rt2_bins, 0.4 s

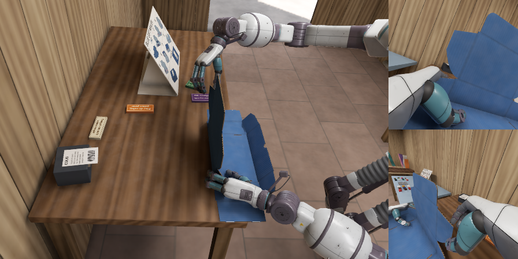R 775 -200 975, -11 43 -89, 83 53 16, 41, tips 21 28 153, 30 90 155, 6 89 154. L 733 100 800, 40 -80 -45, -91 -28 -31, 58, tips 32 -21 153, 30 -100 155, 6 -98 154. Base. Camera 900 818 1673, -6 -74 -67, -100 2 7

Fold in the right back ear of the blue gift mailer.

0 129 99 128 151 147 95 162 128 128 128 128 128 128 128 128 128 128 128 128 128 128 128 122 128 128 128 128 128 128 128 128 128 128 128 128
